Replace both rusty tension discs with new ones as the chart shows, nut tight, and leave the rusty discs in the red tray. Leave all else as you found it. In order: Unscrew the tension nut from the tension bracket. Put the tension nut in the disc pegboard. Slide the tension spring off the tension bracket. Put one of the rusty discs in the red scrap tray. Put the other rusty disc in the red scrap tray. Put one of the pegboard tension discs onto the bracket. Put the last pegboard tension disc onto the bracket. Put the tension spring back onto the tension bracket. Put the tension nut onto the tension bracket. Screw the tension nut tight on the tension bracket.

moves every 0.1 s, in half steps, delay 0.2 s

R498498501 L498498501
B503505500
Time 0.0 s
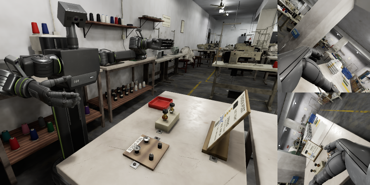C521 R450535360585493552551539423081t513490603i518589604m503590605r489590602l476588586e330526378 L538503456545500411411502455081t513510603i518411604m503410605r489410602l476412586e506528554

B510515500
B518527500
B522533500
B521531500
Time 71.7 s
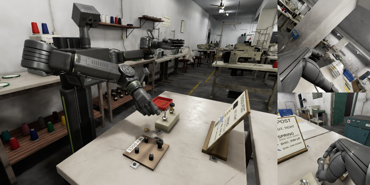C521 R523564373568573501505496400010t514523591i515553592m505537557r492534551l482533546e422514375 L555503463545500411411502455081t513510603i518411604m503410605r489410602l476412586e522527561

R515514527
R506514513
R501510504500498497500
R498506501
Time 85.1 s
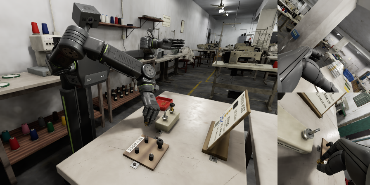C521 R512577376475595483550498413003t512527604i513548607m506537558r492535551l482534547e443503391 L555503463545500411411502455081t513510603i518411604m503410605r489410602l476412586e522527562

R504474502524496461500e440514454
R506476500525496462500e442524455
R507478502525496462500
R507480502524496461500
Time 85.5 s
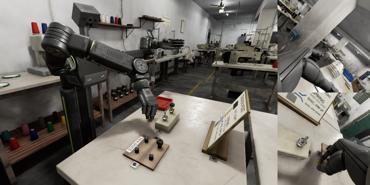C521 R514572376497600496551499414003t512527604i513548607m506537558r492535551l482534547e432502384 L555503463545500411411502455081t513510603i518411604m503410605r489410602l476412586e522527562

R505482503524498461500
R507484502524498461500
R507484502526496459500
R508486503526496459500
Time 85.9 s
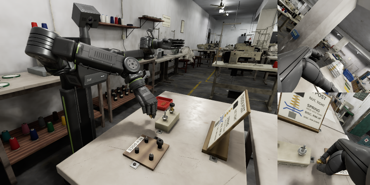C521 R516569377519598511553499415003t512527604i513548607m506537558r492535551l482534547e423506378 L555503463545500411411502455081t513510603i518411604m503410605r489410602l476412586e522527561

R508488503524496461500
R511488504524496461500
R511488504524496461500
R511490504524496461500
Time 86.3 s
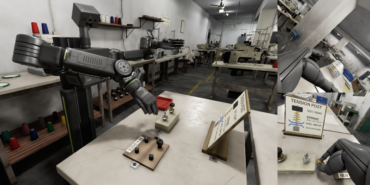C521 R519566378540588525554499416003t512527604i513548607m506537558r492535551l482534547e415511373 L555503463545500411411502455081t513510603i518411604m503410605r489410602l476412586e522527561

R512490505524496461500
R512490505524496461500
R514492507524496461500
R517492507524498461500
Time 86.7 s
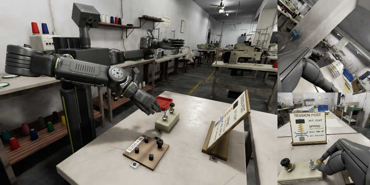C521 R522564379558572537556498417003t512527604i513548607m506537558r492535551l482534547e410518370 L555503463545500411411502455081t513510603i518411604m503410605r489410602l476412586e522527561

R519494507524498461500
R522500510524496461500
R522506510524496463500
R515514505519498470500
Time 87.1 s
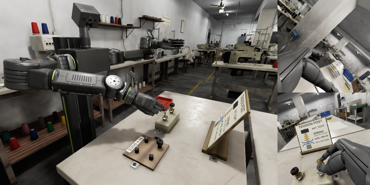C521 R525562380571552547557497418003t512527604i513548607m506537558r492535551l482534547e407529368 L555503463545500411411502455081t513510603i518411604m503410605r489410602l476412586e522527561

R507516502513500481500
R500512500506500489500
R498506501
hold
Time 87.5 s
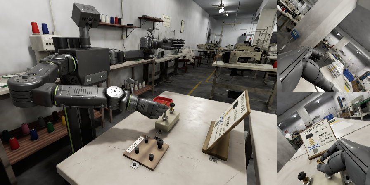C521 R529563381578533554558497418003t512527604i513548607m506537558r492535551l482534547e407543369 L555503463545500411411502455081t513510603i518411604m503410605r489410602l476412586e522527561

hold
hold
hold
hold
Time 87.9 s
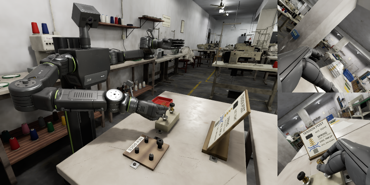C521 R529564381578531554558496418003t512527604i513548607m506537558r492535551l482534547e407545369 L555503463545500411411502455081t513510603i518411604m503410605r489410602l476412586e522527561

hold
R500498503
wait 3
R498504501
R500510500
R500514500
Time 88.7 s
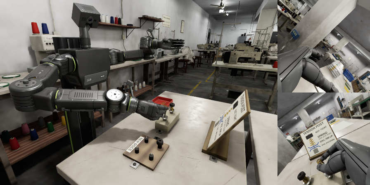C521 R529564382578531554558496418003t512527604i513548607m506537558r492535551l482534547e407546369 L555503463545500411411502455081t513510603i518411604m503410605r489410602l476412586e522527561

R498516501
R497516500
R497518500
R497520500
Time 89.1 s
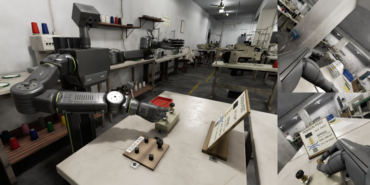C521 R529567382578531554558496419003t512527604i513548607m506537558r492535551l482534547e407548370 L555503463545500411411502455081t513510603i518411604m503410605r489410602l476412586e522527561

R498524501
R498524501
R498518501
R498510501
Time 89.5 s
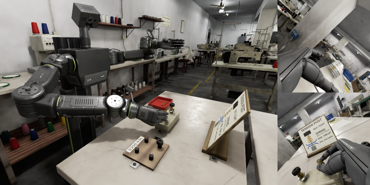C521 R529570381578531554558496418003t512527604i513548607m506537558r492535551l482534547e407552371 L555503463545500411411502455081t513510603i518411604m503410605r489410602l476412586e522527561

hold
hold
hold
hold
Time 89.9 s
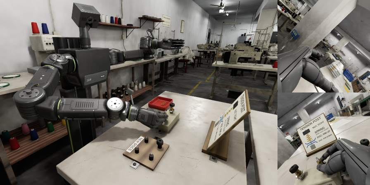C521 R529573381578531554558496418003t512527604i513548607m506537558r492535551l482534547e407554371 L555503463545500411411502455081t513510603i518411604m503410605r489410602l476412586e522527561

hold
hold
hold
Rt500503499i500496499
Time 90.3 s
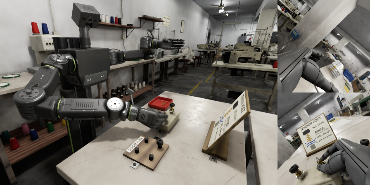C521 R529573381578531554558496418003t512527604i513548607m506537558r492535551l482534547e407555371 L555503463545500411411502455081t513510603i518411604m503410605r489410602l476412586e522527561

R498498501498500501500t501500500i500499500e501506502
Rt500499500i500501500e501504502
R498498501498500504500t500498500i500502500
Rt500498500i500502500e504502502
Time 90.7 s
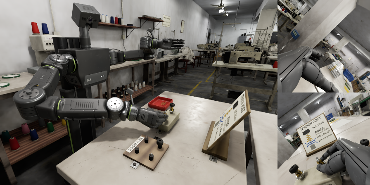C521 R529572381578531554558496418004t512526605i513549607m506537558r492535551l482534547e407555371 L555503463545500411411502455081t513510603i518411604m503410605r489410602l476412586e522527561

R496498501498502504500t500497500i499504500
R493492498t500492500i498516499m500500502r500500502l500500501
R488484495497500503500t500490500i499519496m500500503r500499502l500499502
R483476483494500508500t500493500i500513497m500500504r500499503
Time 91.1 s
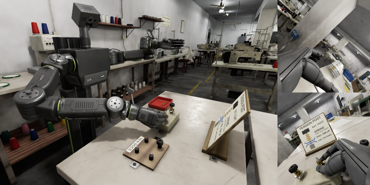C521 R529573381578533553557497418007t512523605i513549607m506537558r492535551l482534547e407555372 L555503463545500411411502455081t513510603i518411604m503410605r489410602l476412586e522527561

R479472473490502516500t500498500i500504499m500500502l500499502
R479476463485506526500t500501500m500500502
R483480459482506534500i500497501r499500502
R486486459480506538500l501500501
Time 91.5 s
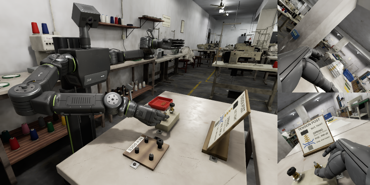C521 R526569378576540551557497418022t512516605i512564605m506537561r492534554l482533549e405550370 L555503463545500411411502455081t513510603i518411604m503410605r489410602l476412586e522527561

R489490459477506541500
R491492462478508542500
R493494464478508542500
R494494466478508542500
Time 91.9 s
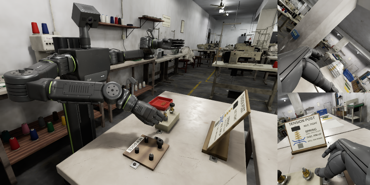C521 R524568371567561542554499416020t512517605i512562605m506537562r491533556l482533550e406537368 L555503463545500411411502455081t513510603i518411604m503410605r489410602l476412586e522527561

R495496467477506541500
R495498467476506542500
R495498467477508541500
R497500469478508542500
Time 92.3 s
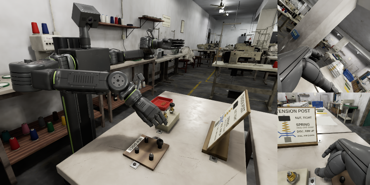C521 R523568364552580531550501414020t512517605i512562605m506537562r491534556l482533550e411529369 L555503463545500411411502455081t513510603i518411604m503410605r489410602l476412586e522527561

R498502467478508542500
R497506466477508541500
R497510466477508541500
R496514464477508541500
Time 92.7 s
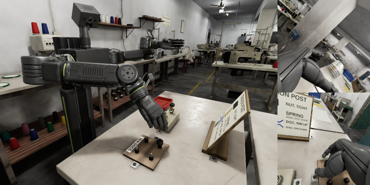C521 R522569358531593518546502411020t512517605i512562605m506537562r491534556l482533550e419524372 L555503463545500411411502455081t513510603i518411604m503410605r489410602l476412586e522527561

R497520466477506541500
R498532473481506533500
R500540484487504525500
R499538493490502513500
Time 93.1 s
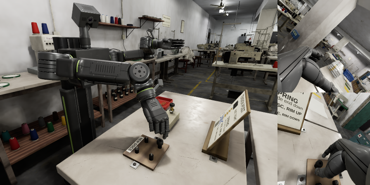C521 R521572351508600505542501409020t512517605i512562605m506537562r491534556l482533550e429522376 L555503463545500411411502455081t513510603i518411604m503410605r489410602l476412586e522527561

R497528497495502507500
R497516500
hold
hold
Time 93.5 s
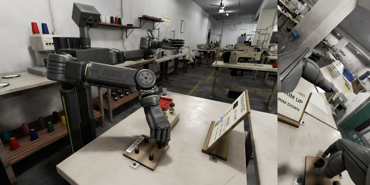C521 R521578349500600500541500409020t512517605i512562605m506537562r491534556l482533550e435524379 L555503463545500411411502455081t513510603i518411604m503410605r489410602l476412586e522527561

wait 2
Rt500506500i500495500
hold
Ri500494500
Rt500505500i500494500
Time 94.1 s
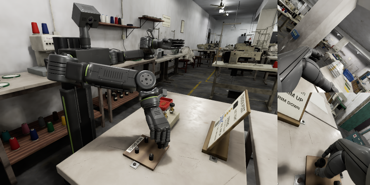C521 R521579349500600500540500408019t512518605i512561605m506537562r491534556l482533550e435525379 L555503463545500411411502455081t513510603i518411604m503410605r489410602l476412586e522527561

Rt500505500i500494500
Rt500505500i501494500
Rt501503499i501496499
Rt501508497i502492497m500500498r500500498l500500498
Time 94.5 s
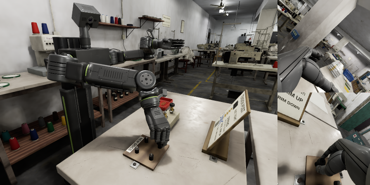C521 R521579349500600500540500408010t512524605i512555606m506537562r491534556l482533550e435525379 L555503463545500411411502455081t513510603i518411604m503410605r489410602l476412586e522527561

Ri501492497m500500497
Rt500510498i501491498r500500497
Rm500500497l501500498
Ri501491498m500500497r500500498
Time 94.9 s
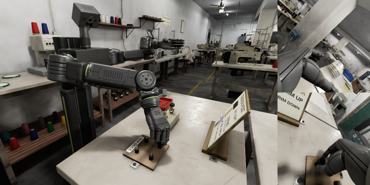C521 R521579349500600500540500408008t513524604i513553605m506537561r491533554l482533549e435525379 L555503463545500411411502455081t513510603i518411604m503410605r489410602l476412586e522527561

Rr500500498l501500498
hold
Rm500500497r500500498l500500498
R497492503
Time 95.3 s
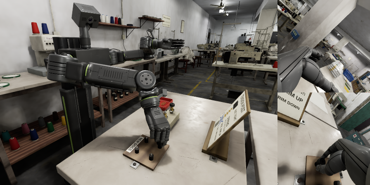C521 R521579349500600500540500408008t512525605i513553606m506537557r491533552l483533547e435525379 L555503463545500411411502455081t513510603i518411604m503410605r489410602l476412586e522527561

R497482503
R498466504500494500500
R501456510500488500500m500501499r500501499l500501499
R505448527500478500500e493472501
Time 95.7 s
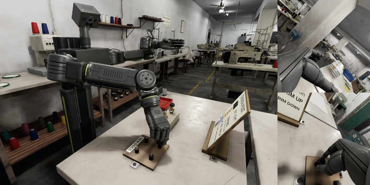C521 R521578349500600500540500408008t512525605i513553606m506537555r492533550l482533545e435524379 L555503463545500411411502455081t513510603i518411604m503410605r489410602l476412586e522527561

R511444546500470500500
R514450559500462500500
R516458565500458500500r500501499l500501500
R516468568502456499500
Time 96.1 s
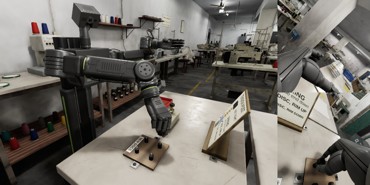C521 R522570353500600500550500413008t512525605i513553606m506538554r492534549l482534544e433520379 L555503463545500411411502455081t513510603i518411604m503410605r489410602l476412586e522527561

R518476569502456499500
R517480572500458500500
R519484574500458500500
R520488575500458500500
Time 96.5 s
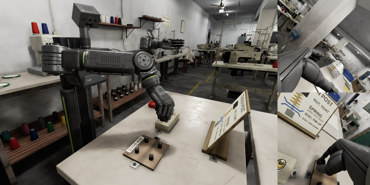C521 R525564364500600500570500428008t512525605i513553606m506538554r492535548l482535544e432517378 L555503463545500411411502455081t513510603i518411604m503410605r489410602l476412586e522528561

R519492574502462499500
R515498564502470499500
R511502549502478499500
R506510532
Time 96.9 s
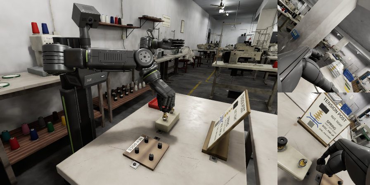C521 R528562376500600499585500447008t512525605i513553606m506538554r492535548l482535544e433516379 L555503463545500411411502455081t513510603i518411604m503410605r489410602l476412586e522528561

R502512517500492500500
R500510506
hold
hold
